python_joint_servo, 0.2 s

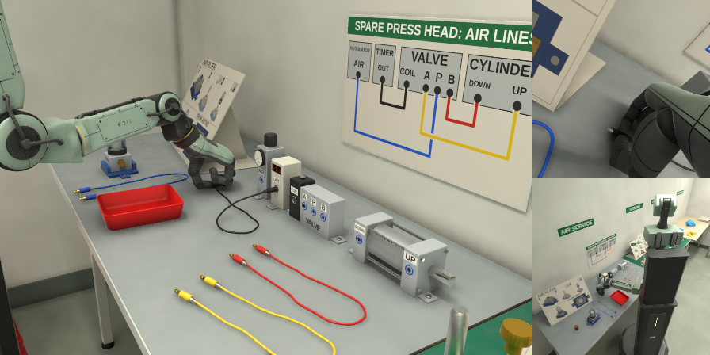R joints -69 -1 96 -16 -61 37, 284 463 -4, -7 9 -99, 79 61 0, 0, tips 22 43 127, 26 66 129, 8 52 84, -13 48 74. Torso joints 721. Base. Camera 741 -623 455, -26 90 -34, 96 28 0
arm.servo_j([-1.208, -0.010, 1.671, -0.277, -1.064, 0.649])
arm.gripper.move(0.000)
arm.move_thumb(0.022, 0.043, 0.127)
arm.move_index(0.026, 0.066, 0.129)
arm.move_middle(0.008, 0.052, 0.084)
arm.move_ring(-0.013, 0.048, 0.074)
torso.move(0.721)
base.move(0.000, 0.000, 0.000)

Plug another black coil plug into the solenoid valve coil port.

arm.servo_j([-1.206, -0.011, 1.676, -0.275, -1.069, 0.646])
arm.move_thumb(0.025, 0.060, 0.118)
arm.move_index(0.028, 0.049, 0.120)
arm.move_middle(0.008, 0.052, 0.080)
arm.move_ring(-0.013, 0.049, 0.071)
base.move(0.000, 0.000, 0.001)
